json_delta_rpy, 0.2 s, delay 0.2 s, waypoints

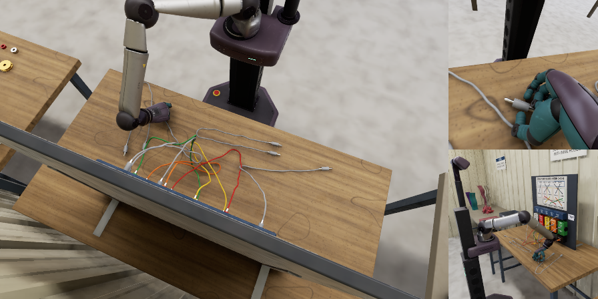R 420 -223 -1, -25 -30 -92, -77 64 0, 13, tips 17 27 107, 17 67 108, 6 43 74, -10 40 66, -21 39 60. Base. Camera 837 254 998, -34 -14 -93, -39 92 0

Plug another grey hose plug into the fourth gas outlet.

{"arm": {"position": {"x": 0.4, "y": 0.4, "z": -1.5}, "rotation": {"roll": -0.2, "pitch": -0.1, "yaw": 0.3}, "grip": 0.09, "thumb": {"thumb_x": 0.4, "thumb_y": 5.2, "thumb_z": -0.1}, "index": {"index_x": 1.0, "index_y": -5.0, "index_z": 0.0}, "middle": {"middle_x": -0.3, "middle_y": 0.3, "middle_z": 0.1}, "ring": {"ring_x": -0.1, "ring_y": 0.8, "ring_z": -0.4}, "little": {"little_x": 0.5, "little_y": 0.4, "little_z": -1.5}}, "base": {"forward": 0.0, "left": 0.3, "turn_left": 0.0}}
